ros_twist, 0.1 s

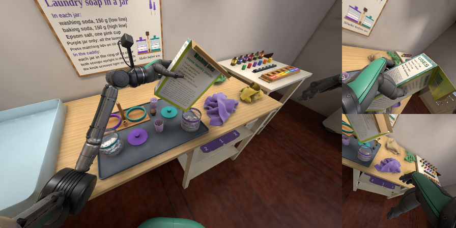R 397 -392 282, 0 1 -100, 97 25 0, 96, tips 15 -12 123, 21 106 124, 4 106 125, -13 107 122, -28 104 102. L 581 -4 297, 8 -97 -22, -100 -9 1, 49, tips 15 -13 125, 21 -77 125, 3 -76 125, -13 -76 121, -28 -74 109. Base. Head 3 37. Camera 142 4 498, 72 4 -70, 5 -100 -1

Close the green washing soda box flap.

right_twist: {linear: {x: 0.000, y: 0.000, z: 0.000}, angular: {x: 0.00, y: 0.00, z: 0.00}}
right_gripper: {position: 0.096}
right_thumb: {thumb_x: 0.000, thumb_y: 0.000, thumb_z: 0.000}
right_index: {index_x: 0.000, index_y: 0.000, index_z: 0.000}
right_middle: {middle_x: 0.000, middle_y: 0.000, middle_z: 0.000}
right_ring: {ring_x: 0.000, ring_y: 0.000, ring_z: 0.000}
right_little: {little_x: 0.000, little_y: 0.000, little_z: 0.000}
left_twist: {linear: {x: -0.001, y: 0.009, z: 0.025}, angular: {x: -0.86, y: -0.09, z: 0.00}}
left_gripper: {position: 0.034}
left_thumb: {thumb_x: 0.000, thumb_y: 0.000, thumb_z: 0.000}
left_index: {index_x: 0.000, index_y: 0.000, index_z: 0.000}
left_middle: {middle_x: 0.000, middle_y: 0.000, middle_z: 0.000}
left_ring: {ring_x: 0.000, ring_y: 0.000, ring_z: 0.000}
left_little: {little_x: 0.000, little_y: 0.000, little_z: 0.000}
cmd_vel: {linear: {x: 0.000, y: 0.000}, angular: {z: 0.00}}
head: {pan: 0.00, tilt: 0.00}
